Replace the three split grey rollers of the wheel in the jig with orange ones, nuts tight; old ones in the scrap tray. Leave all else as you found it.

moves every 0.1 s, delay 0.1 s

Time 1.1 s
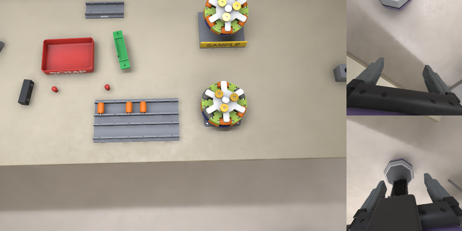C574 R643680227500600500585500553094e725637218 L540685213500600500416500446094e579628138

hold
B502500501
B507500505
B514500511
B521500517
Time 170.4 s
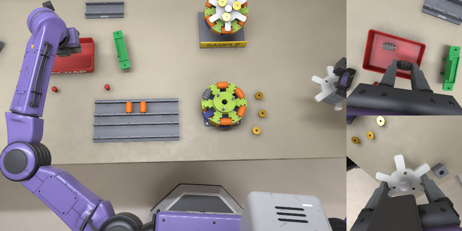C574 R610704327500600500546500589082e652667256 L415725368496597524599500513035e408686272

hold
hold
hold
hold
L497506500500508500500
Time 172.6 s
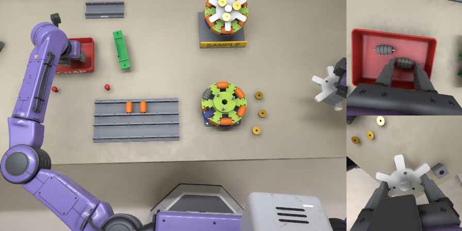C574 R610704326500600500546500589082e652667256 L413737368500597525600500498047e407689271

L501450498e503489504
L507448492499493500500
L516458484497483500500
L528475473495472499500
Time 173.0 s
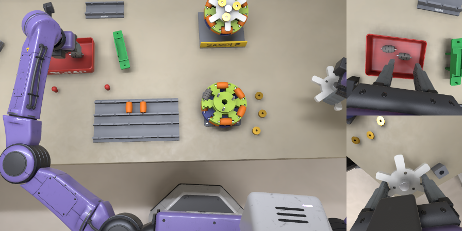C574 R610704326500600500546500589082e652668256 L414720367499597525600500503047e407684271

L537488464494463498500
L543497458493457497500
L546500455493454497500
L547501455493454496500e498492495
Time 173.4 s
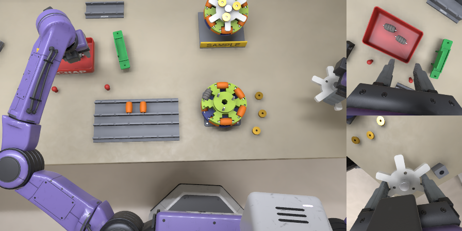C574 R610704326500600500546500589082e652668256 L425715356493598518592499539047e405681268

L548501455493454495500
L549502455494454494500
L549502455494454493500
L547504457496454492500
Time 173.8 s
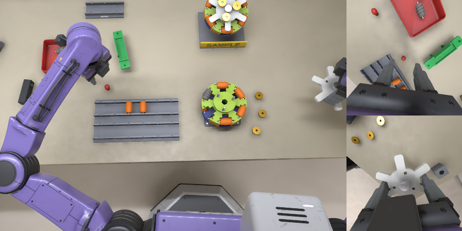C574 R610704326500600500546500589082e652667256 L442715341492599507557499582047e404678266

L544508460496454492500
L535520468497464494500
L525534478498478496500e497509497
L514540488e497515499
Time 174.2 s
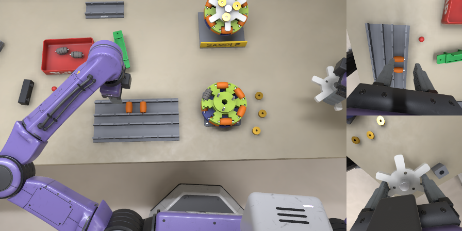C574 R610704326500600500546500589082e652667256 L457718327498600501507499600047e404675263

L507536494499497499500
L502524498
hold
hold
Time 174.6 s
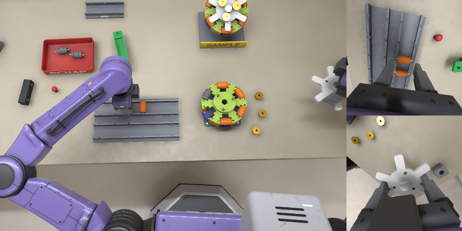C574 R610704326500600500546500589082e652668256 L461730324500600500499500600047e403680263

hold
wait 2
L499506499500499499500
L499512499500498499500
L499517499
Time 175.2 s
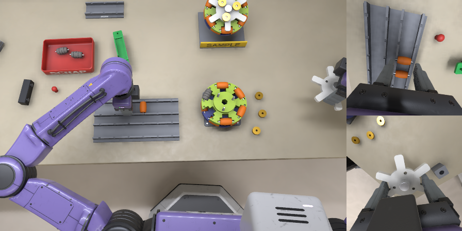C574 R610704326500600500546500589082e652668256 L461732324500600500498500600047e403680263

L499515500
L500510500
hold
hold
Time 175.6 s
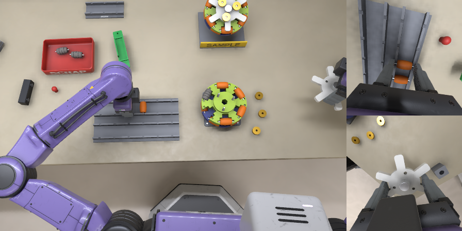C574 R610704326500600500546500589082e652668256 L460737324501600500497500600047e402681263

hold
hold
L500500500500499501480
hold
hold
